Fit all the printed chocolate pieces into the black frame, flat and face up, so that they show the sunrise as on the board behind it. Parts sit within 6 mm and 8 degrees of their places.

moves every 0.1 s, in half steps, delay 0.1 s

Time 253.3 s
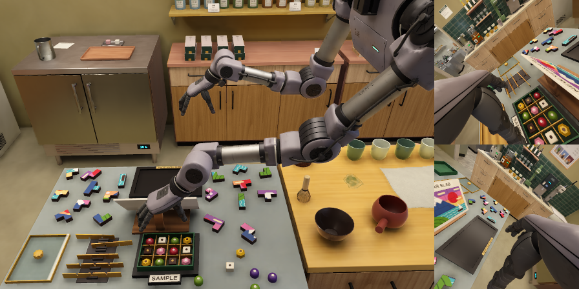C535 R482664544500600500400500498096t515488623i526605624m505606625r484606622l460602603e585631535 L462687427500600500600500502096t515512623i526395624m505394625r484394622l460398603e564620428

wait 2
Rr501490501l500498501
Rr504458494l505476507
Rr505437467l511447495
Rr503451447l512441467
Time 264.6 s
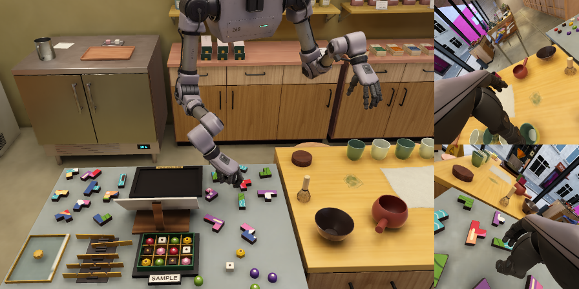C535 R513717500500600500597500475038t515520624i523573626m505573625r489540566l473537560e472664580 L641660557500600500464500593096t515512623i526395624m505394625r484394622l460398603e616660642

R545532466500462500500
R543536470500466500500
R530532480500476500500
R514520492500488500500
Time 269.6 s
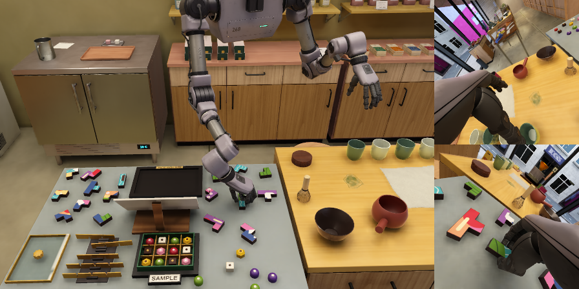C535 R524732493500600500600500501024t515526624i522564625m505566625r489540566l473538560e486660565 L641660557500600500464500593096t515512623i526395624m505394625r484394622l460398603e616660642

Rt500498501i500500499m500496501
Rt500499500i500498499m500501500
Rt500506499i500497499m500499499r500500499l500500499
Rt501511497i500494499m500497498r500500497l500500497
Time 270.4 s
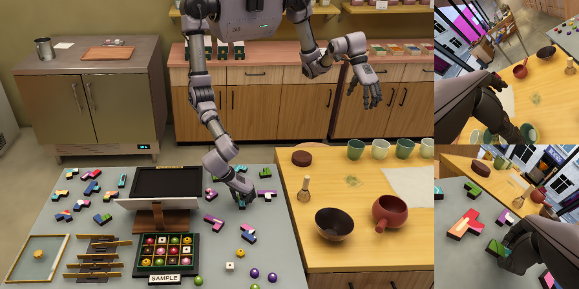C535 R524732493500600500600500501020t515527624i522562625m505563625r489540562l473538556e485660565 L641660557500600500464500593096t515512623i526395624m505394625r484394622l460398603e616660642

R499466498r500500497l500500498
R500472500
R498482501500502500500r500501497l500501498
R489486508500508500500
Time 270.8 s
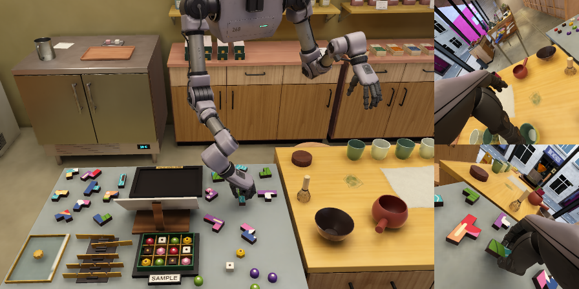C535 R524726493500600500600500501020t515527624i522562625m505563625r489540559l473538554e484661567 L641660557500600500464500593096t515512623i526395624m505394625r484394622l460398603e616660642

R472486516500516500500
R455492530500526500500r500501499l500501498
R442498539500536500500
R437502543500540500500
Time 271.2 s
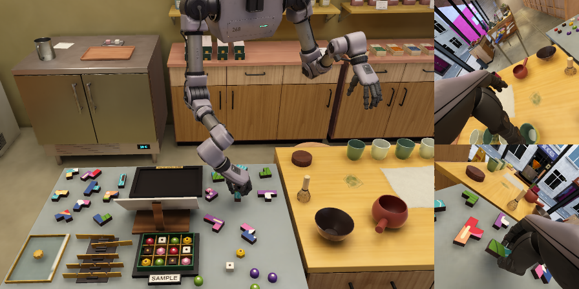C535 R517724497500600500599500487020t515527624i522562625m505563625r488542557l473539552e475664577 L641660557500600500464500593096t515512623i526395624m505394625r484394622l460398603e616660642

R436500541500540500500i500494498r500501499l500501499
R436500541500540500500
R436500541500540500500
R437502543500540500500
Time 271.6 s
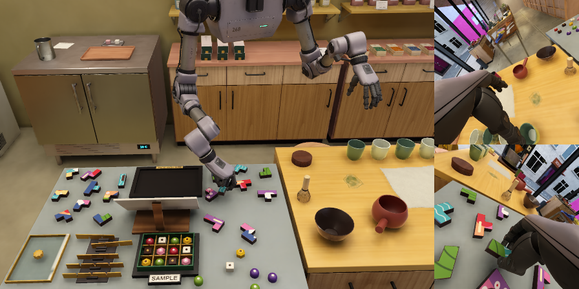C535 R504724506500600500591500459020t515527624i522562625m505563625r488543556l472540550e461664593 L641660557500600500464500593096t515512623i526395624m505394625r484394622l460398603e616660642

R436500541500540500500
R436500541500540500500
R436502541500540500500
R436502541500540500500
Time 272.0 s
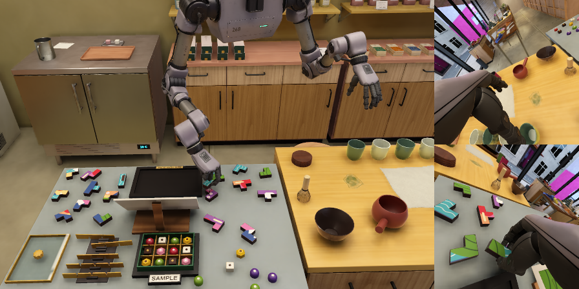C535 R491724515500600500576500435020t515527624i522562625m505563625r488543556l472540550e449660607 L641660557500600500464500593096t515512623i526395624m505394625r484394622l460398603e616660642

R436502541500540500500
R437500543500540500500
R436500544500540500500
R436500541500540500500
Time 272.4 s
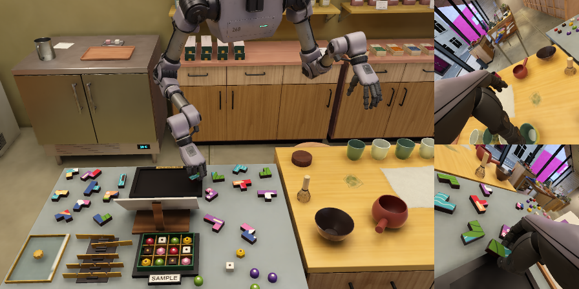C535 R478724523501600500555500416020t515527624i522562625m505563625r488543556l472540550e440653619 L641660557500600500464500593096t515512623i526395624m505394625r484394622l460398603e616660642

R436502541500540500500
R438502540501540502500
R437502543501540502500
R436500541498542501500
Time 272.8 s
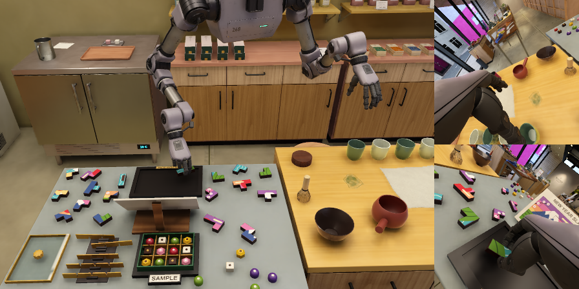C535 R465724531500600501529501404020t515527624i522562625m505563625r488543556l472540550e432646627 L641660557500600500464500593096t515512623i526395624m505394625r484394622l460398603e616660642

R438502540498540501500
R451508532500530500500
R467512520500520500500
R484510509500512500500
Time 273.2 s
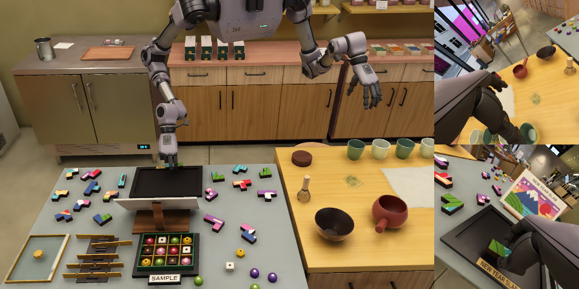C535 R453725539500600500506500400020t515527624i522562625m505563625r488543556l472540550e428640632 L641660557500600500464500593096t515512623i526395624m505394625r484394622l460398603e616660642

R497504502
hold
R500500500
hold
hold
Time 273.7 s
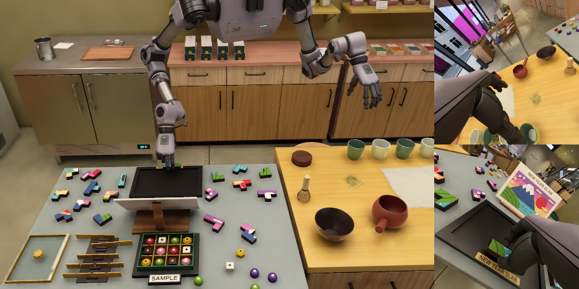C535 R452726540500600500502500400020t515527624i522562625m505563625r488543556l472540550e428640632 L641660557500600500464500593096t515512623i526395624m505394625r484394622l460398603e616660642

hold
R500502500500502500500
R500506500500506500500
R500508500500506500500
R500510500500504500500
R500510500
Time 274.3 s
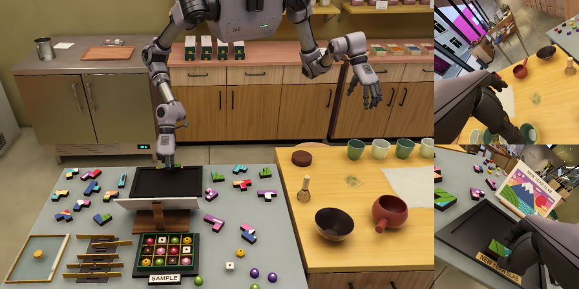C535 R452727540500600500499500400020t515527624i522562625m505563625r488543556l472540550e430641633 L641660557500600500464500593096t515512623i526395624m505394625r484394622l460398603e616660642

R500508500t502509498
R500506500
R500506500
R500506500
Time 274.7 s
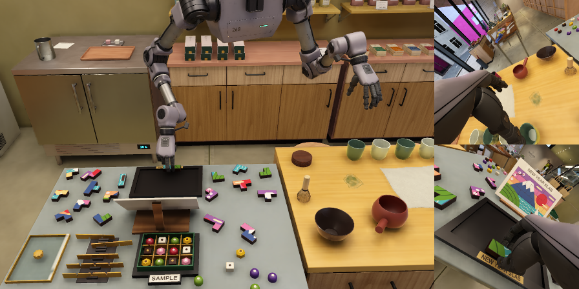C535 R452728540500600500499500400020t516527624i522562625m505562625r488543556l472540550e431642632 L641660557500600500464500593096t515512623i526395624m505394625r484394622l460398603e616660642

R500506503
R500506503
hold
hold
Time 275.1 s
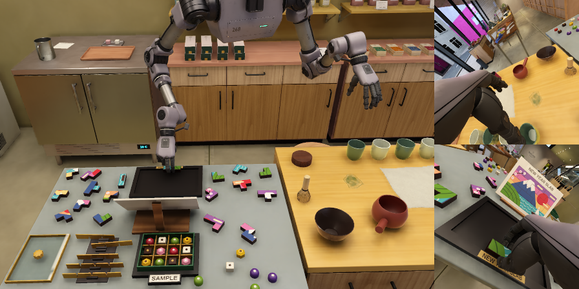C535 R452730540500600500499500400020t515527624i522562625m505563625r488543556l472540550e432643633 L641660557500600500464500593096t515512623i526395624m505394625r484394622l460398603e616660642

R498502501
hold
hold
hold
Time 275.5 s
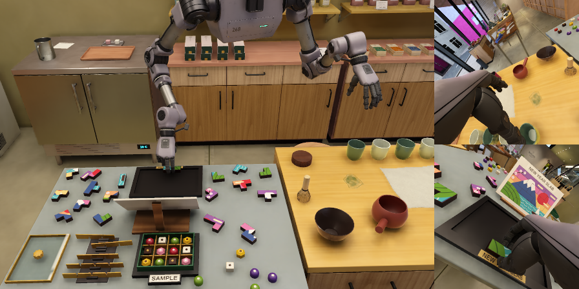C535 R452730540500600500499500400020t515527624i522562625m505563625r488543556l472540550e432643633 L641660557500600500464500593096t515512623i526395624m505394625r484394622l460398603e616660642

Rt501505499i500497499m500499499
R501502502t500499500i500499500m500499500
Ri500501500m500501500
Rt500499500
Rt500499500i500501500m500501500
Ri500501500m500501500
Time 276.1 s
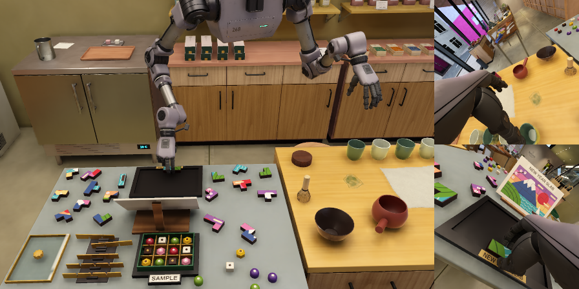C535 R452730540500600500499500400023t515526624i522564625m505564625r488543556l472540550e432643633 L641660557500600500464500593096t515512623i526395624m505394625r484394622l460398603e616660642

R500498500t500497500i500502500m500502500
R500494500
R499484498t500499500i500502500m500503500r500499502l500499502
R499476498t500501500i500503500r500499505l500499504
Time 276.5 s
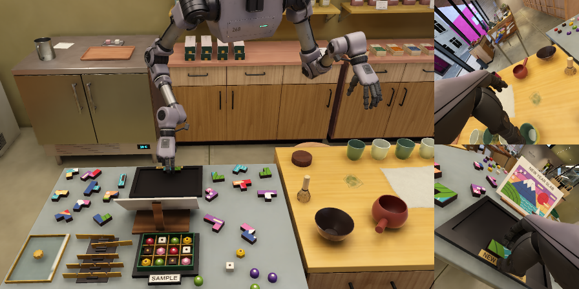C535 R452729540500600500499500400028t515523624i522565625m505566625r488543556l472540550e431642633 L641660557500600500464500593096t515512623i526395624m505394625r484394622l460398603e616660642

R500482500t500502500r500497506l500499504
Rr500498506l500499505
Rr500499505l500499504
Rl500499504
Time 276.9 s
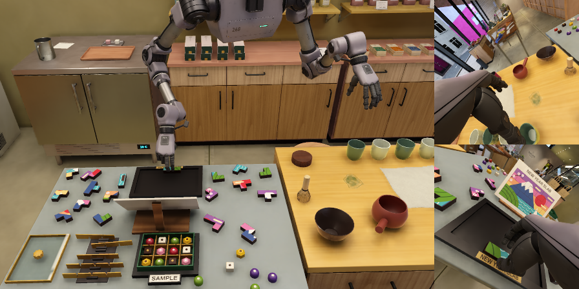C535 R452727540500600500499500400028t515525624i522568625m505568625r489540563l473538556e430641633 L641660557500600500464500593096t515512623i526395624m505394625r484394622l460398603e616660642

R502498496t500498500i500502500m500502500r500500502
R519494485500502500500t500495500i501506500m500506500
R541488471500504500500t500491500i501509500m500509500
R565492453500506500500t500490500i501510500m500510500
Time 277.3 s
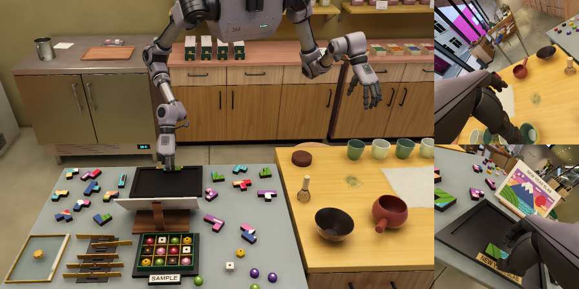C535 R454726538500600500498500400036t515522624i523572625m505572625r489540566l473538559e434644632 L641660557500600500464500593096t515512623i526395624m505394625r484394622l460398603e616660642

R579496439500508500500t500490500i501509500m500510500
R583500431500508500500m500506500
R582500430500508500500
R573500431500510500500
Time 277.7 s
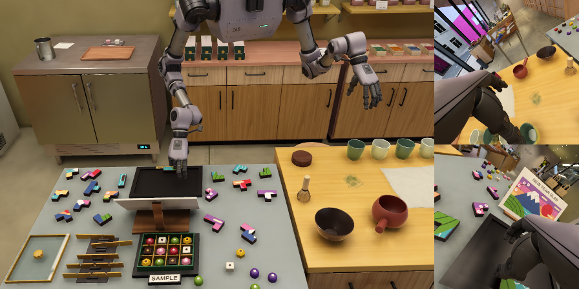C535 R470725526500600500492500400057t515511624i524583625m505583625r489540566l473538559e455658625 L641660557500600500464500593096t515512623i526395624m505394625r484394622l460398603e616660642

R569498432500510500500
R563500431500508500500
R559500430500508500500
R555500430500508500500
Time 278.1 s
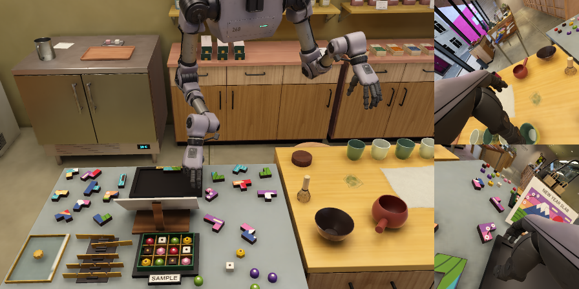C535 R484725512500600500486500401058t515510624i524583625m505583625r489540566l473538559e472665613 L641660557500600500464500593096t515512623i526395624m505394625r484394622l460398603e616660642

R551498431500510500500
R545498430500510500500
R539500430498508501500
R535500431498508501500
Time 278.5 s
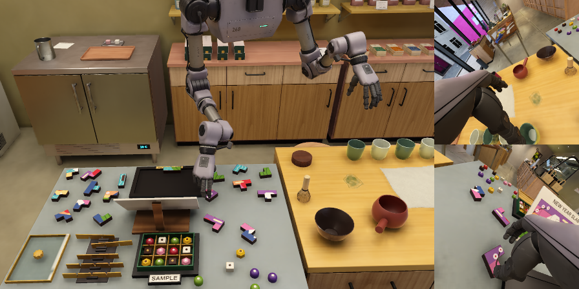C535 R495725497500600500479501402058t515510624i524583625m505583625r489540566l473538559e483666598 L641660557500600500464500593096t515512623i526395624m505394625r484394622l460398603e616660642

R532500430500508500500
R527500429500510500500
R519498430500510500500
R515500431500508500500
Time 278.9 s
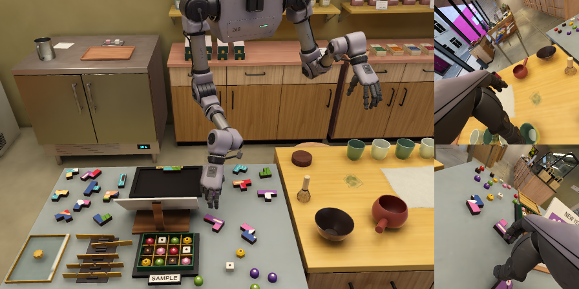C535 R501725483500600500473500404058t515510624i524583625m505583625r489540566l473538559e490665583 L641660557500600500464500593096t515512623i526395624m505394625r484394622l460398603e616660642

R511500429500508500500
R505502428498510501500
R502502433498510501500
R498508448500506500500
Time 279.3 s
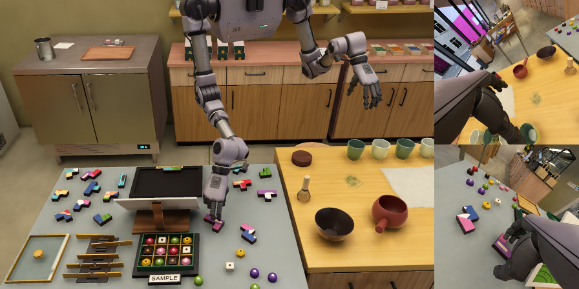C535 R503725468500600500467500406058t515510624i524583625m505583625r489540566l473538559e493660568 L641660557500600500464500593096t515512623i526395624m505394625r484394622l460398603e616660642

R498512464499504498500
R497510482
hold
hold
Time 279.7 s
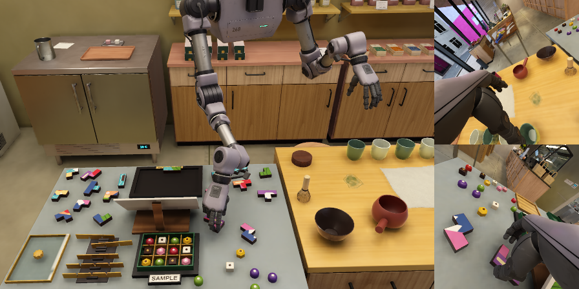C535 R502727462500600500464500407058t515510624i524583625m505583625r489540566l473538559e494658562 L641660557500600500464500593096t515512623i526395624m505394625r484394622l460398603e616660642

hold
hold
R500508500
R500518500
R500522500
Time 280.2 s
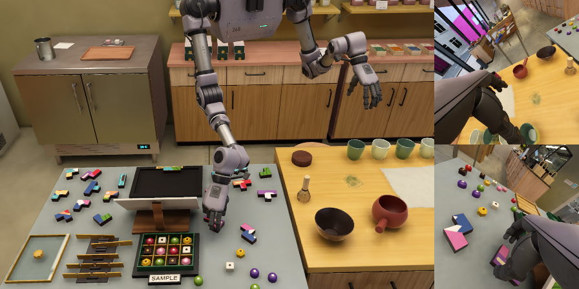C535 R502728462500600500465500407058t515510624i524583625m505583625r489540566l473538559e494657561 L641660557500600500464500593096t515512623i526395624m505394625r484394622l460398603e616660642

R500524500
R500522500
R500516500
hold
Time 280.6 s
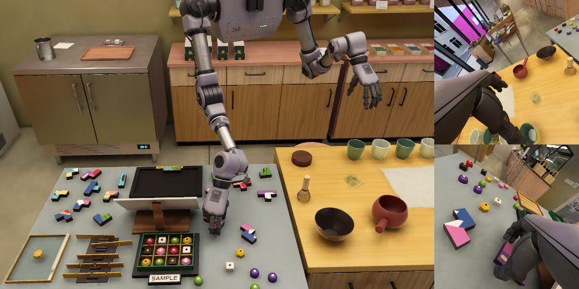C535 R502733462500600500465500407058t515510624i524583625m505583625r489540566l473538559e495657560 L641660557500600500464500593096t515512623i526395624m505394625r484394622l460398603e616660642

R500502500
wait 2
Rt500505500i500497500m500496500
Rt500506500i500495500m500493500
Rt500506500m500495500
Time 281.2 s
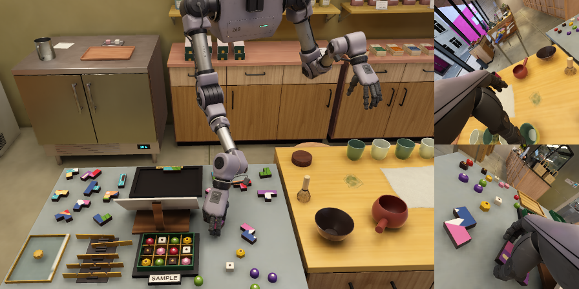C535 R502733462500600500464500407053t515513624i524581625m505581625r489540566l473538559e495657560 L641660557500600500464500593096t515512623i526395624m505394625r484394622l460398603e616660642

Rt500504500i500495500m500495500
Rt500499500i500495500m500499500
Rt500501500i500499500
Rt500506500i500499500m500497499r500501499l500500499
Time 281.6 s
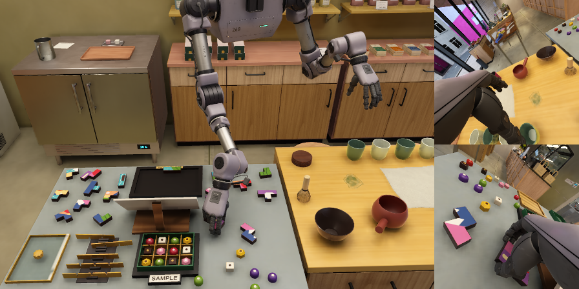C535 R502733462500600500464500407046t515515624i523575625m505577626r489540566l473538559e495657560 L641660557500600500464500593096t515512623i526395624m505394625r484394622l460398603e616660642

Rt500507499r500500497l500500497
R504500502t500507499i500498499m500496499r500500497
R514500505i500497499m500495499r500500497l500500498
R524500509i500498500m500494499r500500497l500500498
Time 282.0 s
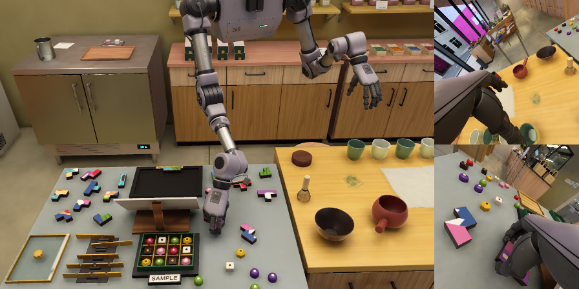C535 R503733462500600500465500407043t515518624i523574625m505577625r489540562l473538556e495657560 L641660557500600500464500593096t515512623i526395624m505394625r484394622l460398603e616660642

R534500515r500500497l500500498
R539498518r500501498l500501498
R543498520
R539500515
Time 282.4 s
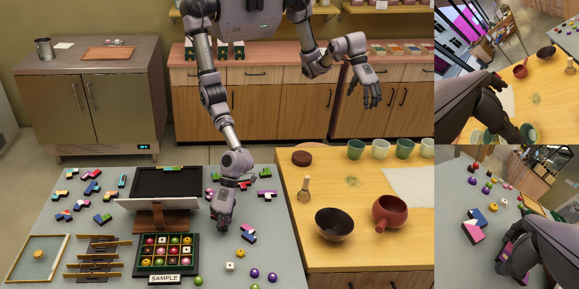C535 R511733466500600500464500407043t515517624i523573625m505577626r488541559l473539554e499657563 L641660557500600500464500593096t515512623i526395624m505394625r484394622l460398603e616660642

R528502511t500506500r500501499l500501499
R515500506
hold
hold
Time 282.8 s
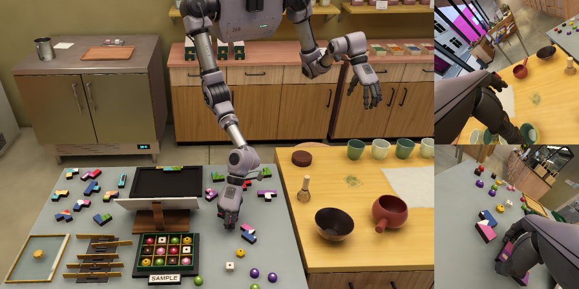C535 R515733467500600500464500407043t515517625i523573625m505577626r488542559l472539553e501657564 L641660557500600500464500593096t515512623i526395624m505394625r484394622l460398603e616660642

hold
Rt500505499m500496499
R500498500t500502500m500499500
R500496500t500499500i500501500m500501500
R500494500
R500488500t500499500i500502500m500501500
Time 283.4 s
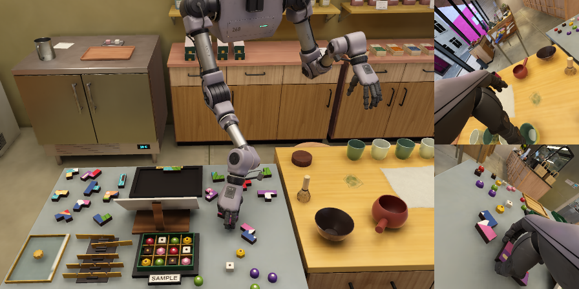C535 R515733467500600500465500407045t515516625i523574625m505578626r488542559l472539553e501657564 L641660557500600500464500593096t515512623i526395624m505394625r484394622l460398603e616660642

R501482502t500499500m500501500
R500474500t500497500i500503500m500503500
R500474500t500494500i501508500m500506500r500499502l500499502
R500480500m500504500r500499505l500499504
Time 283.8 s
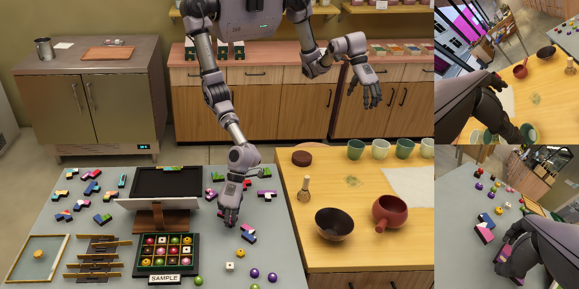C535 R515729468500600500465500407050t515514625i523577625m505581626r488542559l472539553e501658566 L641660557500600500464500593096t515512623i526395624m505394625r484394622l460398603e616660642

Rr500499505l500499504
R500500500501500502500r500499504l500499504
Rr500499503
hold
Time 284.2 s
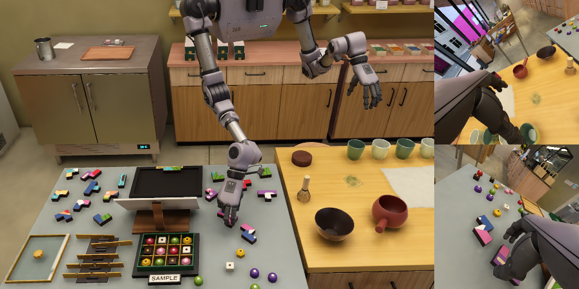C535 R515727468500600500464500407058t515510625i524583625m505584626r489540564l473538558e501658566 L641660557500600500464500593096t515512623i526395624m505394625r484394622l460398603e616660642

R498500501500498500500t500499500i500502500m500501500r500500501l500500501
R497494502500484500500t500495500i501506500m500505500
R495490504500468500500t500492500i501509500m500508500
R492490506500446500500t500491500i501509500m500509500
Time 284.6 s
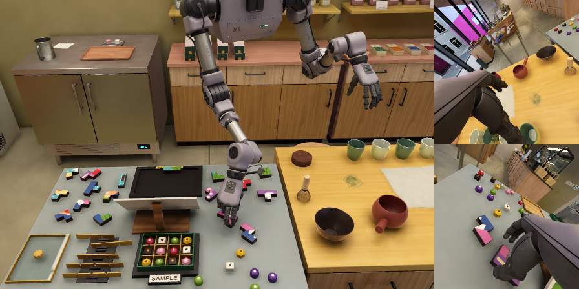C535 R515726468500600500471500404065t515507625i524587625m505587626r489540566l473538559e500659568 L641660557500600500464500593096t515512623i526395624m505394625r484394622l460398603e616660642

R489492508500428500500
R486496511500418500500
R487498510499418498500
R489498508500418497500
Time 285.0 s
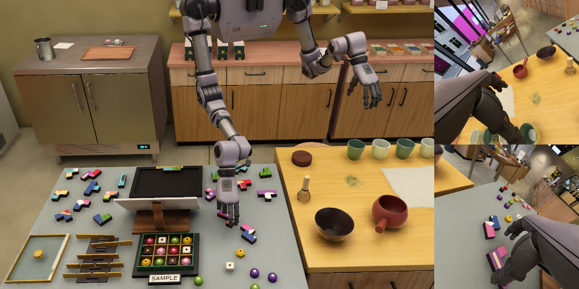C535 R513725470499600500520500402080t515499625i525594625m505594626r489540566l473538560e490662571 L641660557500600500464500593096t515512623i526395624m505394625r484394622l460398603e616660642

R489498508502418499500
R489498508502418499500
R489500508502422499500
R490508507502438499500
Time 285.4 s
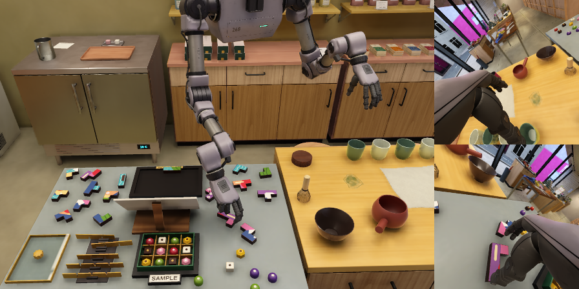C535 R510725472499600500571500429080t515499625i525594625m505594626r489540566l473538560e480660564 L641660557500600500464500593096t515512623i526395624m505394625r484394622l460398603e616660642

R492514503500456497500
R497512502500478497500
R497504502500492500500
hold
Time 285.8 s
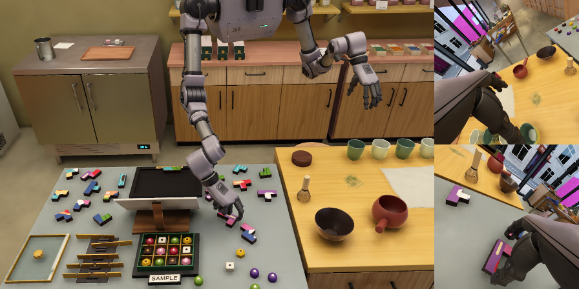C535 R509727472500600500587500450080t515499625i525594625m505594626r489540566l473538560e477658559 L641660557500600500464500593096t515512623i526395624m505394625r484394622l460398603e616660642

hold
hold
R500508500500502500500
R500514500
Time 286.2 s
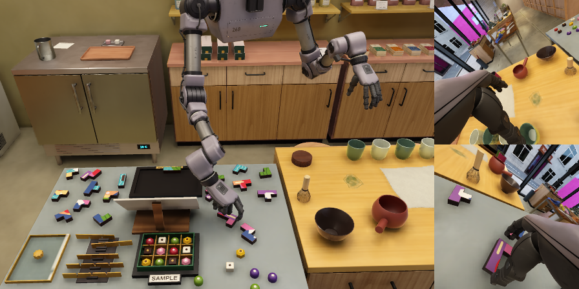C535 R509727473500600500587500450080t515499625i525594625m505594626r489540566l473538560e478658559 L641660557500600500464500593096t515512623i526395624m505394625r484394622l460398603e616660642

R500520500502502499500
R500520500
R500518500
R500514500
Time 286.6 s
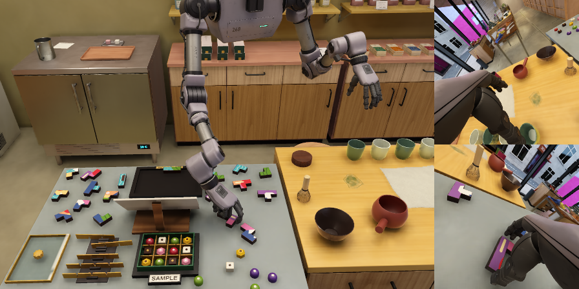C535 R509731473500600500586500449080t515499625i525594625m505594626r489540566l473538560e478657558 L641660557500600500464500593096t515512623i526395624m505394625r484394622l460398603e616660642

hold
hold
hold
Rt500502500i500496500m500497500
Rt500504500i499494500m500496500
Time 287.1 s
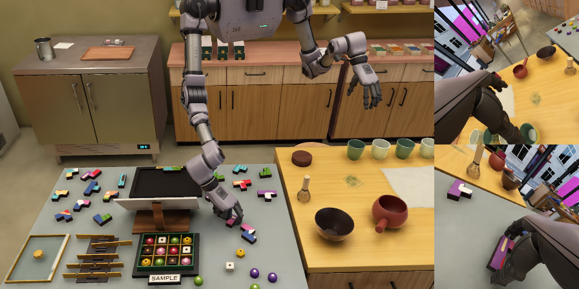C535 R509732473500600500586500449079t515500625i525593625m505594626r489540566l473538560e479657558 L641660557500600500464500593096t515512623i526395624m505394625r484394622l460398603e616660642

Rm500495500
Rt500503500i499495500m500495500
Rt500498500i500499500m500495500
Rt500501500i500499500m500500499
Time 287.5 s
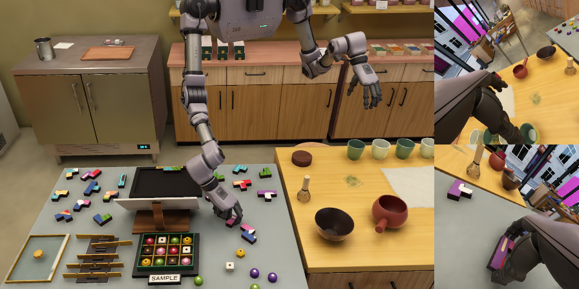C535 R509732473500600500586500449073t515501624i524589625m505588626r489540566l473538560e479657558 L641660557500600500464500593096t515512623i526395624m505394625r484394622l460398603e616660642

Rt501507500i500497500m500499499r500500499l500500499
Rt501512500i500495500m500498499r500500497l500500497
R500498500m500496500
R500490500t500510500i499493500m500494500r500500497l500500498
